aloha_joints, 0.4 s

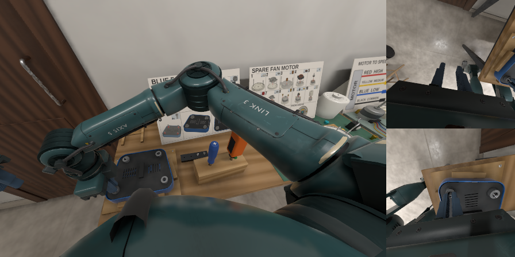R joints 94 -15 -104 83 -84 76 10, 332 162 84, 0 0 -100, 100 -5 0, 8. L joints 118 78 -121 108 94 -85 -158, 398 402 145, 0 1 -100, -12 -99 -1, 27. Torso joints 352. Base. Head -19 46. Camera 105 -27 501, 66 -23 -72, -33 -94 0
[2.065, 1.356, -2.113, 1.892, 1.644, -1.490, -2.761, 0.25, 1.642, -0.264, -1.810, 1.441, -1.470, 1.328, 0.169, 0.07, 0.352, 0.000, 0.000, 0.000, -0.338, 0.799]

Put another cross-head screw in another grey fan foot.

[2.065, 1.356, -2.113, 1.892, 1.644, -1.490, -2.761, 0.25, 1.631, -0.266, -1.821, 1.438, -1.480, 1.317, 0.170, 0.00, 0.352, 0.000, 0.000, 0.000, -0.336, 0.798]
